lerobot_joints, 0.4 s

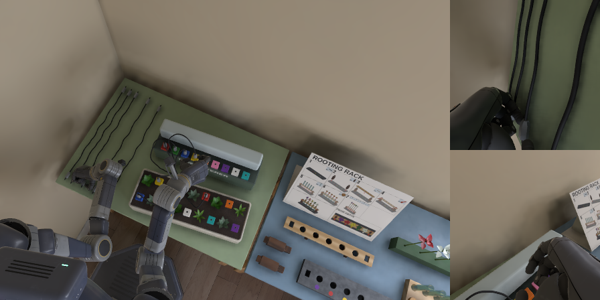R joints -41 34 24 109 -32 -84 68, 570 -88 311, 56 43 -71, 61 -79 0, 13, tips 18 27 106, 17 67 108, 6 43 74, -10 40 66, -21 39 60. L joints -51 27 75 75 -75 -89 43, 350 334 1, -61 14 -78, -29 -96 6, 12, tips 17 -28 107, 17 -66 107, 7 -44 75, -10 -40 66, -21 -39 59. Torso joints 627. Base. Camera 200 -272 1477, 36 7 -93, 40 -91 8
{"right_j1.pos": -41.0, "right_j2.pos": 34.4, "right_j3.pos": 24.3, "right_j4.pos": 108.7, "right_j5.pos": -31.9, "right_j6.pos": -84.1, "right_j7.pos": 67.8, "right_grip.pos": 14, "right_thumb_x.pos": 17.6, "right_thumb_y.pos": 27.1, "right_thumb_z.pos": 106.1, "right_index_x.pos": 17.4, "right_index_y.pos": 67.0, "right_index_z.pos": 107.5, "right_middle_x.pos": 6.1, "right_middle_y.pos": 43.4, "right_middle_z.pos": 74.2, "right_ring_x.pos": -9.5, "right_ring_y.pos": 40.1, "right_ring_z.pos": 66.1, "right_little_x.pos": -21.4, "right_little_y.pos": 39.0, "right_little_z.pos": 59.7, "left_j1.pos": -50.5, "left_j2.pos": 27.3, "left_j3.pos": 74.9, "left_j4.pos": 74.6, "left_j5.pos": -75.0, "left_j6.pos": -89.4, "left_j7.pos": 43.2, "left_grip.pos": 12, "left_thumb_x.pos": 17.0, "left_thumb_y.pos": -27.9, "left_thumb_z.pos": 106.6, "left_index_x.pos": 17.4, "left_index_y.pos": -65.9, "left_index_z.pos": 107.4, "left_middle_x.pos": 6.5, "left_middle_y.pos": -43.8, "left_middle_z.pos": 74.6, "left_ring_x.pos": -9.7, "left_ring_y.pos": -40.4, "left_ring_z.pos": 65.8, "left_little_x.pos": -21.2, "left_little_y.pos": -39.5, "left_little_z.pos": 59.4, "t1.pos": 626.6, "forward.pos": 0.0, "left.pos": 0.0, "turn_left.pos": 0.0}

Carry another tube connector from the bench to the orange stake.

{"right_j1.pos": -40.9, "right_j2.pos": 34.7, "right_j3.pos": 24.3, "right_j4.pos": 108.7, "right_j5.pos": -32.0, "right_j6.pos": -84.3, "right_j7.pos": 67.7, "right_grip.pos": 14, "right_thumb_x.pos": 17.6, "right_thumb_y.pos": 27.2, "right_thumb_z.pos": 106.0, "right_index_x.pos": 17.4, "right_index_y.pos": 67.0, "right_index_z.pos": 107.5, "right_middle_x.pos": 6.0, "right_middle_y.pos": 43.4, "right_middle_z.pos": 74.1, "right_ring_x.pos": -9.6, "right_ring_y.pos": 40.4, "right_ring_z.pos": 66.0, "right_little_x.pos": -21.1, "right_little_y.pos": 38.9, "right_little_z.pos": 59.0, "left_j1.pos": -35.9, "left_j2.pos": 37.2, "left_j3.pos": 73.7, "left_j4.pos": 61.8, "left_j5.pos": -84.4, "left_j6.pos": -94.6, "left_j7.pos": 49.9, "left_grip.pos": 13, "left_thumb_x.pos": 17.2, "left_thumb_y.pos": -28.5, "left_thumb_z.pos": 106.3, "left_index_x.pos": 17.5, "left_index_y.pos": -66.5, "left_index_z.pos": 107.9, "left_middle_x.pos": 6.5, "left_middle_y.pos": -43.8, "left_middle_z.pos": 74.7, "left_ring_x.pos": -9.8, "left_ring_y.pos": -40.4, "left_ring_z.pos": 65.4, "left_little_x.pos": -20.9, "left_little_y.pos": -39.5, "left_little_z.pos": 59.4, "t1.pos": 625.3, "forward.pos": 0.0, "left.pos": 0.0, "turn_left.pos": 0.0}
